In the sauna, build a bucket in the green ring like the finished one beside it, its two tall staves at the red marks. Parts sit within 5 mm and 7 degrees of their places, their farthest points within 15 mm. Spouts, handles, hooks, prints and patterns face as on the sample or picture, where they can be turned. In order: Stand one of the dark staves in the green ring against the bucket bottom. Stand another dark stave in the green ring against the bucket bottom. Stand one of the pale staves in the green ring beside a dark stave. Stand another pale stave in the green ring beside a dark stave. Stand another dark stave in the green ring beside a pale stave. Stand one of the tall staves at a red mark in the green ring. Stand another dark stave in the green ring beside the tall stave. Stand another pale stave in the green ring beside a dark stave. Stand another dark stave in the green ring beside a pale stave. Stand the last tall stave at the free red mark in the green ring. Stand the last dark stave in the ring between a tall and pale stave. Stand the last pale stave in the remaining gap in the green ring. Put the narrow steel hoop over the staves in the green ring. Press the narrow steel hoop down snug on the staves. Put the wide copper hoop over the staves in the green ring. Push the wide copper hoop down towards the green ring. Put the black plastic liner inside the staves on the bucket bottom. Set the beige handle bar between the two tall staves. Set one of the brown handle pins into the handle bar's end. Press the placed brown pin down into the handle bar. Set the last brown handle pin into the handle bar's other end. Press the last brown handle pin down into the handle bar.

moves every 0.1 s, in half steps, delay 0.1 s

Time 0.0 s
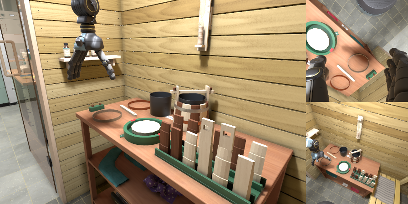C518 R433535452500600499401500514152t500408676i530590678m500590678r470590678e387384385

hold
Ri500503499r500503499
Ri500513494r500513494
Ri500520490r500520490
Ri500528483r500528483
Ri500521485r500521485
Ri500511491r500511491
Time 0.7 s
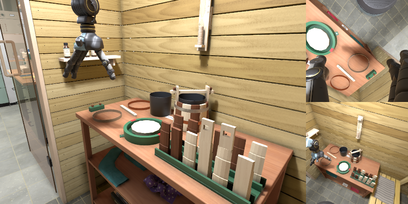C518 R433535452500600499401500514152t500407676i530616665m500590678r470616665e387384385

Ri500505496r500505496
hold
Ri500507494r500507494
R507494495500506500500t500504500m500497500
R516486488500512500500t500507500m500493500
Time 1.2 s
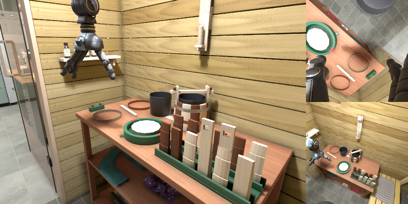C518 R433535452500600499401500515152t500408676i530623659m500590678r470623659e387384385

R536486472500530502500t500510500m500490500
R558494455502550502500t500510499m500490499
R579504440502564502500t500509499m500490499
R586508433502570502500t500508500m500490500
R588508431502574502500t500507500m500490500
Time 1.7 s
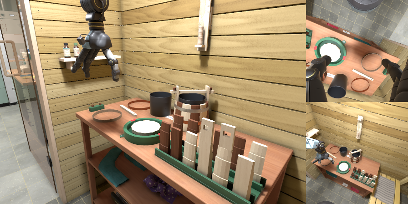C518 R446534442498600501414498551129t500422676i530625657m500574678r470625657e390383382

R590508433502574502500t500507500m500489500
R590510433502572502500t500507500m500489500
R588510433502572500500t500507500m500489500
R586510433502572500500t500508499m500489500
R586508433502572500500t500508499m500488500e527516506
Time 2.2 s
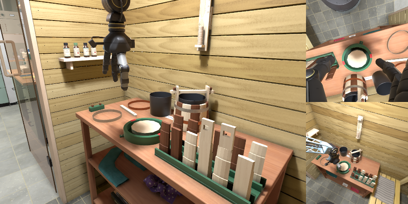C518 R469536425498600504464496593103t500431676i530625657m500558678r470625657e398386381

R588510433502572500500t500509500m500488500e529518510
R588510433502572498500t500509500m500488500
R586508431502574498500t500509500m500489500
R586508433502572498500t500509500m500489500
R583510434502570498500t500509500m500488500
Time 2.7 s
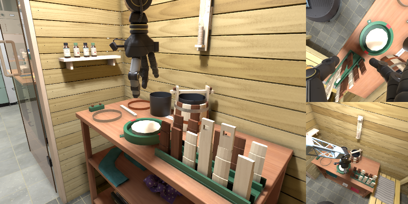C518 R491538408501600507529493595074t500444676i530625657m500541678r470625657e407391382

R581510438502568498500t500510500m500488500
R567508448500558498500t500511500m500488500
R549504462501542496500t500512500m500489500
R527502479501522496500t500512500m500495500
R509500491500508498500t500512500m500495500
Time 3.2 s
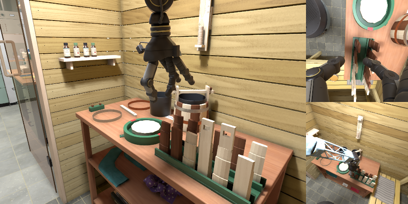C518 R509541395506600506571492570042t500458676i530625657m500524678r470625657e416397385

Rt500512500
Rt500512500m500497500
Rm500499500
Rt500506498i500498501m500489496r500498501
Rt500501500i500500499m500499500r500500499
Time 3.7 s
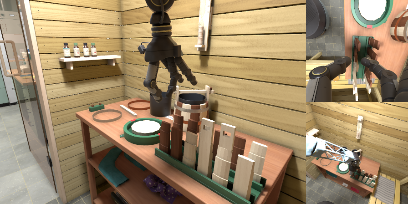C518 R509541394506600506572491568023t500474676i530625657m500520678r470625657e416397385

Rt500503500i500501499r500501499 B505500500
Rt500504499i500501500m500497499r500501500 B514500500
Rt500511496i500496504m500486494r500496504 B523500500
Rt500501501i500499500m500503501r500499500 B521500500
Rt500499502i500501499r500501499
